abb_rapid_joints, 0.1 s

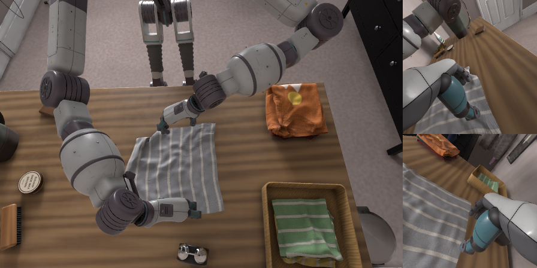R joints 92 7 -59 52 82 -75 -56, 866 104 855, 0 -5 -100, 1 100 -5, 83, tips 21 6 153, 30 110 155, 5 110 155. L joints 78 57 -68 123 82 -55 -23, 543 101 854, 0 -3 -100, -18 98 -3, 83, tips 21 -6 153, 30 -110 155, 6 -110 154. Torso joints 444. Base. Camera 938 231 1641, -41 -5 -91, 1 100 -6
T_ROB_R: MoveAbsJ [92.5,7.2,-58.9,52.0,81.9,-74.5,-55.6], vmax, fine, tool0;
T_ROB_R: g_MoveTo 83.2;
T_ROB_R: Set_thumb [20.9,6.4,153.2];
T_ROB_R: Set_index [30.0,109.9,154.8];
T_ROB_R: Set_middle [5.5,109.9,154.7];
T_ROB_L: MoveAbsJ [78.4,57.4,-68.3,122.9,81.6,-54.8,-22.8], vmax, fine, tool0;
T_ROB_L: g_MoveTo 83.5;
T_ROB_L: Set_thumb [20.9,-6.3,153.2];
T_ROB_L: Set_index [29.6,-110.3,154.9];
T_ROB_L: Set_middle [5.5,-110.0,154.3];
Set_torso [443.7];
Set_base [0.0,0.0,0.0];

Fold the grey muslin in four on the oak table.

T_ROB_R: MoveAbsJ [91.8,8.5,-57.4,51.1,83.6,-75.5,-60.2], vmax, fine, tool0;
T_ROB_R: Set_thumb [21.0,6.0,153.1];
T_ROB_R: Set_index [30.0,110.2,154.8];
T_ROB_R: Set_middle [5.5,110.2,154.8];
T_ROB_L: MoveAbsJ [80.0,52.9,-69.5,120.7,82.1,-58.0,-25.3], vmax, fine, tool0;
T_ROB_L: g_MoveTo 83.7;
T_ROB_L: Set_thumb [21.0,-6.8,153.2];
T_ROB_L: Set_index [29.5,-110.5,154.8];
T_ROB_L: Set_middle [5.6,-109.5,154.3];
Set_base [0.2,0.0,0.0];
